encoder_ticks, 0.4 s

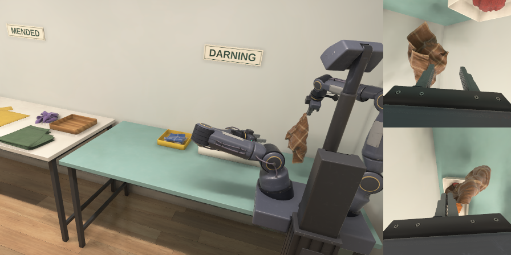R joints -81 23 -41 87 -20 67 133, 430 18 449, 50 1 -87, -87 -2 -50, 2. L joints 105 56 82 124 -165 -36 -109, 394 247 253, 57 -80 -17, 82 58 0, 55. Torso joints 558. Base. Camera -1005 311 861, 89 24 -40, 29 -95 8
1127,2304,1579,3032,1817,2807,3563,2,3242,2683,2978,3462,172,1642,803,55,558,0,0,2048

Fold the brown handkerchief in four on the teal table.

1127,2305,1580,3032,1817,2807,3563,3,3243,2684,2978,3461,172,1640,803,55,558,0,3,2048
